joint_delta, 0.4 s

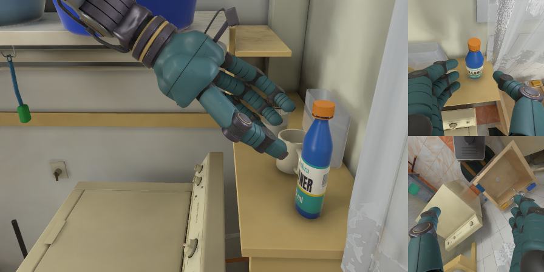R joints -37 36 -5 80 -14 76 -53, 639 106 233, 0 0 -100, 0 100 0, 202, tips 0 -119 232, 37 116 235, 0 116 235, -37 116 235. L joints 54 7 -27 108 90 32 -27, 346 960 176, 63 51 -59, 63 -78 0, 97, tips 0 64 232, 37 -61 234, 0 -61 234, -37 -61 234. Torso joints 432. Camera 659 515 425, -67 60 -44, 67 74 -1

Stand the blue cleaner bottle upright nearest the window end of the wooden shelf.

L500574509444552500480501t500501500i500500500m500500500r500500500
